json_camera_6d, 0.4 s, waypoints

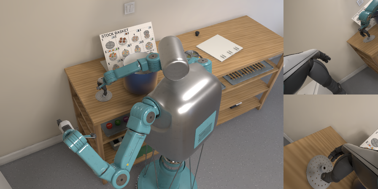R -257 -25 1774, -3 71 71, -50 -62 60, 51, tips 15 14 125, 24 81 125, 7 79 126. L -353 188 1265, -23 47 85, 54 79 -29, 96, tips 15 12 123, 21 -106 124, 4 -106 125. Base. Camera 2128, 3 -71 -70
{"right": {"position": [-0.257, -0.025, 1.774], "rotation": [-0.865, 0.335, -0.373, -0.501, -0.621, 0.603], "gripper": 0.051, "thumb": [0.015, 0.014, 0.125], "index": [0.024, 0.081, 0.125], "middle": [0.007, 0.079, 0.126]}, "left": {"position": [-0.353, 0.188, 1.265], "rotation": [0.810, -0.394, 0.434, 0.539, 0.792, -0.286], "gripper": 0.096, "thumb": [0.015, 0.012, 0.123], "index": [0.021, -0.106, 0.124], "middle": [0.004, -0.106, 0.125]}, "base": [0.000, 0.000, 0.000]}

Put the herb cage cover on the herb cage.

{"right": {"position": [-0.256, -0.017, 1.783], "rotation": [-0.860, 0.340, -0.380, -0.509, -0.621, 0.596], "gripper": 0.039, "thumb": [0.015, 0.020, 0.124], "index": [0.024, 0.074, 0.125], "middle": [0.007, 0.074, 0.126]}, "left": {"position": [-0.353, 0.188, 1.265], "rotation": [0.809, -0.396, 0.435, 0.542, 0.789, -0.289], "gripper": 0.096, "thumb": [0.015, 0.012, 0.123], "index": [0.021, -0.106, 0.124], "middle": [0.004, -0.106, 0.125]}, "base": [0.000, 0.000, 0.000]}
